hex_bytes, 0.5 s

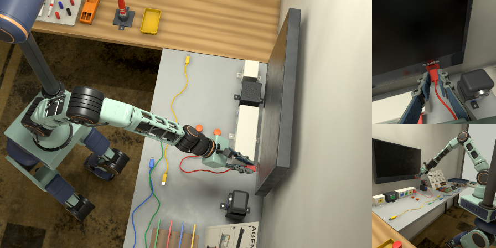R 257 1520 450, 78 61 -14, -18 0 -98, 20. Base. Camera 1721, 3 93 37, 100 -3 0

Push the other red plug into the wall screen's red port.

87B80E8707FC845803FFF800800800
